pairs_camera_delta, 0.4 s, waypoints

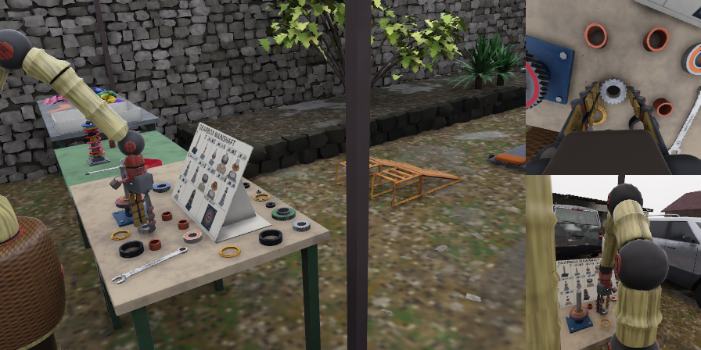R -396 159 1469, 7 93 35, 75 18 -63, 56. Base. Camera 670, -7 -93 -35

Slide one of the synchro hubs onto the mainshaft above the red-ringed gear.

position x=-15 y=-151 z=-48 grip=-9
